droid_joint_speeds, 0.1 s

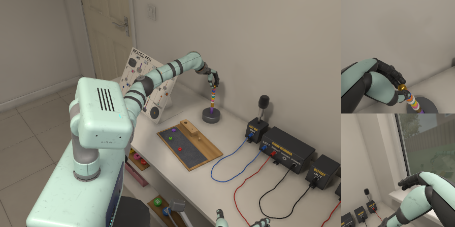R joints 1 130 35 137 -144 31 -28, 435 -111 437, 36 82 -44, 93 -30 21, 81, tips 13 -10 103, 18 89 104, 3 90 105. L joints 5 89 16 51 106 -68 41, 413 777 211, 27 -20 -94, -58 -82 0, 13, tips 14 -26 105, 20 -51 105, 5 -53 105. Torso joints 223. Base. Camera 318 -456 981, -8 78 -62, 99 10 0

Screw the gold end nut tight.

[-0.05, 0.02, 0.01, -0.03, -0.03, -0.02, 0.03, 0.00, 0.000, 0.000, 0.000, 0.000, 0.000, 0.000, 0.000, 0.000, 0.000, -0.27, 0.74, -0.97, 0.75, -0.92, -0.03, 3.60, 0.86, 0.000, 0.000, 0.000, 0.000, 0.000, 0.000, 0.000, 0.000, 0.000, 0.000, 0.000, 0.000, 0.00]
